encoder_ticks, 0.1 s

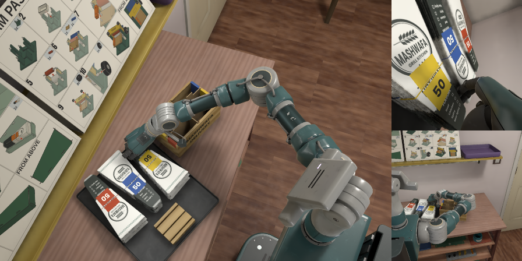R joints 81 38 -100 79 91 -28 -51, 684 -89 72, 49 -10 -87, 20 98 -1, 63, tips 15 8 124, 24 88 125, 6 86 125, -10 41 66, -21 39 60. Torso joints 688. Base. Camera 175 280 1317, 25 -38 -89, -87 -49 -4
2971,2485,914,2946,3078,1730,1472,63,15,8,124,24,88,125,6,86,125,-10,41,66,-21,39,60,688,0,0,2048

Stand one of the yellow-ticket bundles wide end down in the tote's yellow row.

2978,2482,892,2949,3057,1748,1510,58,15,14,124,24,89,125,7,83,125,-10,40,65,-21,39,60,688,0,0,2048
